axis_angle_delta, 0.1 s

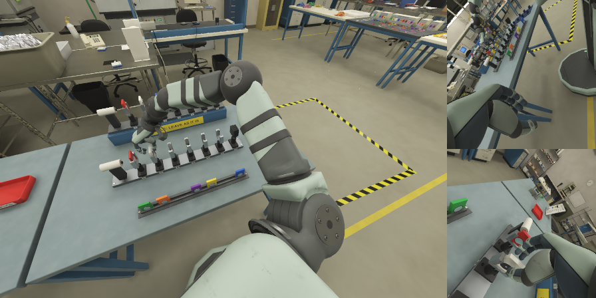R 594 -72 138, 2 -4 -100, 44 90 -3, 25, tips 13 20 104, 20 58 105, 5 57 105, -8 34 55. L 197 482 159, -8 9 -99, -61 79 12, 30, tips 13 -18 104, 17 -60 105, 3 -60 105, -11 -61 103. Base. Head -41 50. Camera 112 -49 602, 48 -42 -77, -66 -75 0

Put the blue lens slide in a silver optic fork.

right position: -0.4 -0.3 2.2; rotation: 0.05 0.13 0.99 2.0; gripper: 2.7; thumb: 0.0 -0.1 0.0; index: 0.0 0.1 0.0; middle: 0.0 0.2 0.0; ring: 0.0 0.0 0.1
left position: 0.0 0.0 0.0; gripper: 2.9; thumb: -0.1 0.0 0.0; index: 0.0 0.0 0.0; middle: 0.0 0.0 0.0; ring: 0.0 0.0 0.0
base: 0.0 0.0 0.0
